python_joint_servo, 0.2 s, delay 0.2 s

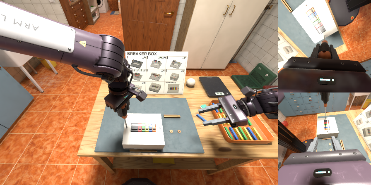R joints 121 95 -126 112 -60 51 -149, 380 -262 233, 1 86 -51, 100 -1 1, 46. L joints 141 17 -130 118 -49 33 -120, 403 68 239, -1 0 -100, -81 58 1, 33. Torso joints 750. Base. Camera 133 -1 650, 67 1 -74, 1 -100 0
right.servo_j([2.119, 1.656, -2.197, 1.960, -1.053, 0.885, -2.609])
right.gripper.move(0.046)
left.servo_j([2.456, 0.301, -2.270, 2.058, -0.849, 0.582, -2.092])
left.gripper.move(0.033)
torso.move(0.750)
base.move(0.000, 0.000, 0.000)

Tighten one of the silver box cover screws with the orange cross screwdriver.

right.servo_j([2.120, 1.657, -2.196, 1.962, -1.055, 0.884, -2.610])
left.servo_j([2.457, 0.316, -2.247, 2.060, -0.880, 0.584, -1.979])
left.gripper.move(0.000)
